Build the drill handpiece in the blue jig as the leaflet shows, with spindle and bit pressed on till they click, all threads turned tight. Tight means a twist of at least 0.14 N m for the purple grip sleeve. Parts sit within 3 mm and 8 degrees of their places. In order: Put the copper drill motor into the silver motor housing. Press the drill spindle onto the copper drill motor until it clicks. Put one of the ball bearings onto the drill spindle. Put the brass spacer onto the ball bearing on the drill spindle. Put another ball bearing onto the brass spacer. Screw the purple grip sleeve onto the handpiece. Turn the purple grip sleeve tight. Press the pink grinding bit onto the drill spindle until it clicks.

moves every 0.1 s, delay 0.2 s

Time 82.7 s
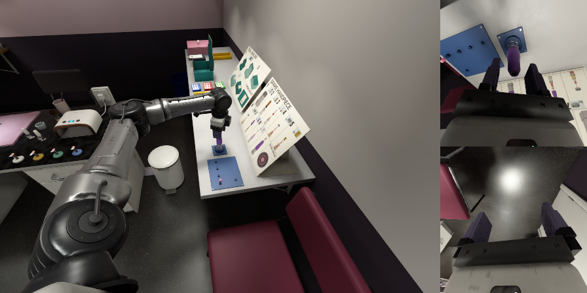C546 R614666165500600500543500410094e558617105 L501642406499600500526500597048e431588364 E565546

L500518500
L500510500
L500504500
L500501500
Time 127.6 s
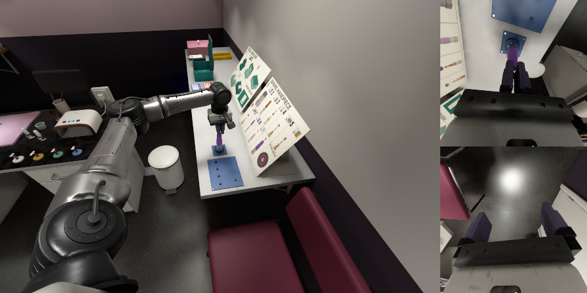C546 R614666165500600500543500410094e558617105 L501634403501600497404500474010e430586364 E565546

hold
hold
hold
L500496500
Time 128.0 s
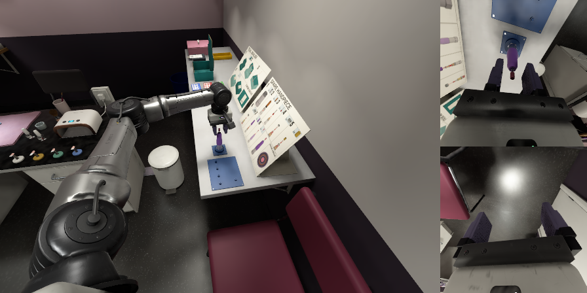C546 R614666165500600500543500410094e558617105 L501634403501600497404500474040e430586364 E565546

L500488500
L497480499
L491474499
L483472498
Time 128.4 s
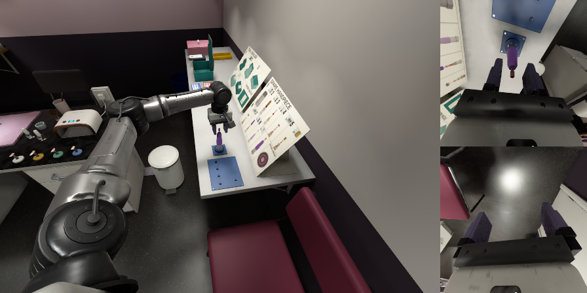C546 R614666165500600500543500410094e558617105 L501631403501600497404500474040e430585364 E565546

L475472496
L473476495
L475480496
L482485497
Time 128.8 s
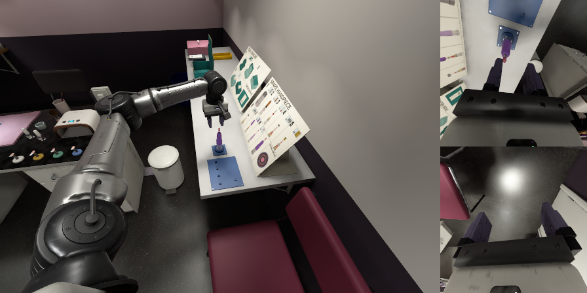C546 R614666165500600500543500410094e558617105 L494620402501600497404500474040e421578362 E565546

L488490498
L494494499
hold
hold
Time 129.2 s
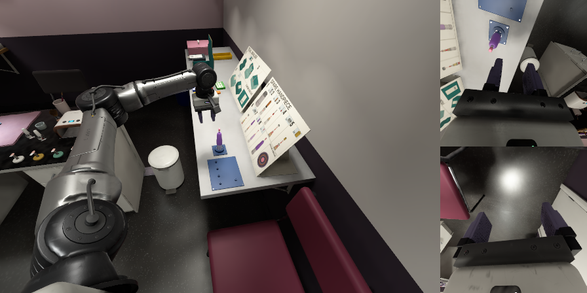C546 R614666165500600500543500410094e558617105 L487614401501600497404500474040e416574361 E565546

hold
hold
hold
hold
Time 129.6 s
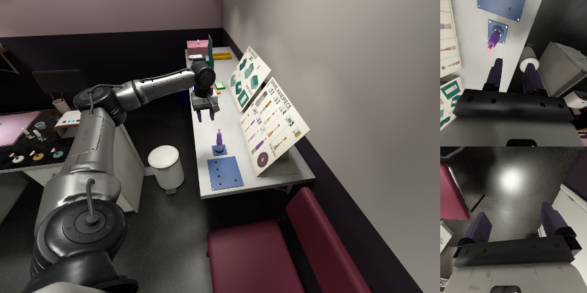C546 R614666165500600500543500410094e558617105 L487614401501600497404500474040e416574361 E565546

hold
hold
hold
hold
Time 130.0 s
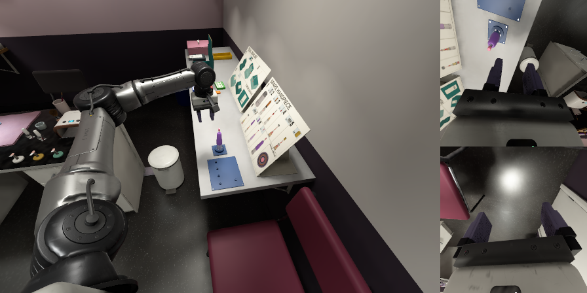C546 R614666165500600500543500410094e558617105 L487614401501600497404500474040e416574361 E565546

hold
hold
hold
hold
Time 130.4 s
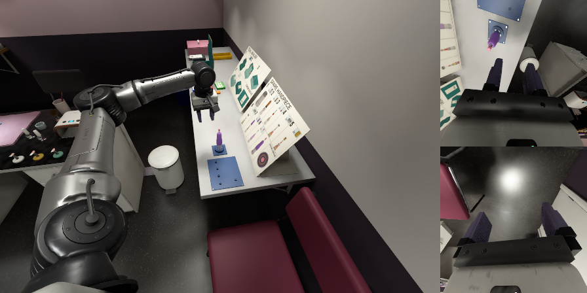C546 R614666165500600500543500410094e558617105 L487614401501600497404500474040e416574361 E565546

done
